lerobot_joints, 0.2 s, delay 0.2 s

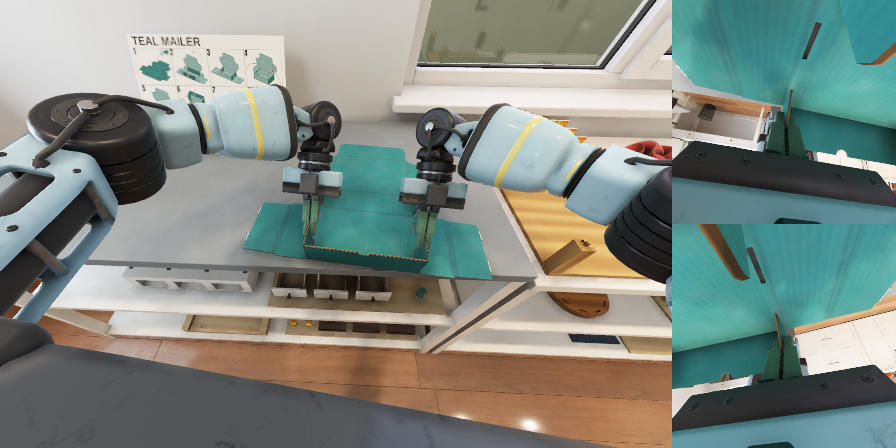R joints 118 16 -100 61 -59 108 -133, 500 -119 54, -64 0 -76, 1 -100 0, 2. L joints 122 14 -108 62 -52 103 -134, 497 110 52, -64 -1 -77, 0 -100 0, 2. Torso joints 358. Base. Head 9 52. Camera 205 11 453, 61 9 -78, 15 -99 0
{"right_j1.pos": 117.6, "right_j2.pos": 15.5, "right_j3.pos": -99.7, "right_j4.pos": 61.0, "right_j5.pos": -58.7, "right_j6.pos": 107.9, "right_j7.pos": -133.0, "right_grip.pos": 2, "left_j1.pos": 121.6, "left_j2.pos": 14.1, "left_j3.pos": -108.0, "left_j4.pos": 61.6, "left_j5.pos": -51.8, "left_j6.pos": 103.2, "left_j7.pos": -134.3, "left_grip.pos": 2, "t1.pos": 358.3, "forward.pos": 0.0, "left.pos": 0.0, "turn_left.pos": 0.0, "pan.pos": 8.7, "tilt.pos": 51.6}

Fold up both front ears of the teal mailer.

{"right_j1.pos": 114.9, "right_j2.pos": 10.9, "right_j3.pos": -100.0, "right_j4.pos": 50.3, "right_j5.pos": -56.5, "right_j6.pos": 114.2, "right_j7.pos": -136.7, "right_grip.pos": 25, "left_j1.pos": 118.1, "left_j2.pos": 10.4, "left_j3.pos": -107.9, "left_j4.pos": 51.6, "left_j5.pos": -49.4, "left_j6.pos": 110.0, "left_j7.pos": -138.0, "left_grip.pos": 26, "t1.pos": 358.3, "forward.pos": 0.1, "left.pos": 0.0, "turn_left.pos": 0.0, "pan.pos": 8.7, "tilt.pos": 51.6}
